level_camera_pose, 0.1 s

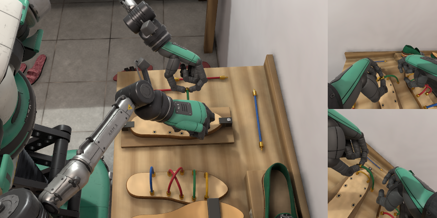R 44 829 469, 11 99 0, 99 -11 10, 8, tips 17 31 106, 18 63 107, 6 44 74, -10 40 66, -21 39 59. L 35 808 558, 5 70 -71, -100 0 -8, 1, tips 18 -34 106, 19 -56 107, 6 -45 65, -10 -42 57, -22 -41 52. Base. Camera 1813, -3 84 54, 100 3 0
R511707367511599500599489510008t500500500i500500500m500500500r500500500l500500500 L509702389505570429400500492001t500500500i500500500m500500500r500500500l500500500 B500500500

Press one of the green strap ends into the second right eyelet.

R509709369511599500599489502008t500499500i500500501l500500499 L509702389505570429400500492000t500496498i500504498l501501501
